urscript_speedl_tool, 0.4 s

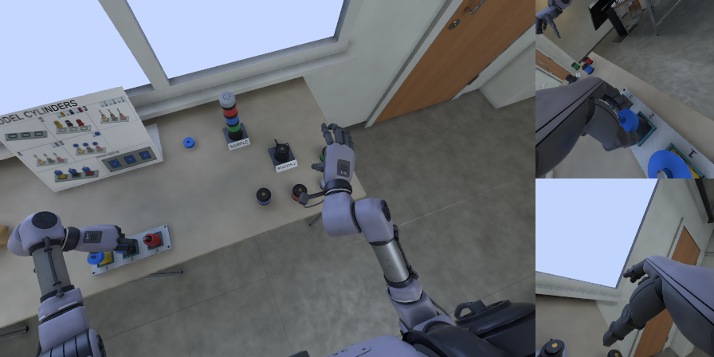R 150 561 313, -13 68 72, 24 -68 69, 96, tips 15 -12 123, 26 105 124, 5 106 125, -16 106 122, -40 102 103. L -479 769 60, 0 100 0, -100 0 -8, 40, tips 16 -19 124, 23 -73 125, 5 -75 125, -12 -43 56, -28 -40 51. Base. Camera 1685, 0 93 36, 100 0 0

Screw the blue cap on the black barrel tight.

speedl(in_tool([0.000, 0.000, 0.000, 0.00, 0.00, 0.00]), a=5) # right
rq_move(0) # right
set_thumb([0.000, 0.000, 0.000]) # right
set_index([0.000, 0.000, 0.000]) # right
set_middle([0.000, 0.000, 0.000]) # right
set_ring([0.000, 0.000, 0.000]) # right
set_little([0.000, 0.000, 0.000]) # right
speedl(in_tool([0.001, -0.001, 0.001, 0.00, 0.01, -1.87]), a=5) # left
rq_move(123) # left
set_thumb([-0.001, 0.021, 0.001]) # left
set_index([0.003, -0.018, 0.001]) # left
set_middle([0.000, -0.016, 0.001]) # left
set_ring([0.000, 0.003, 0.007]) # left
set_little([0.000, 0.003, 0.005]) # left
set_base([0.000, 0.000, 0.000])
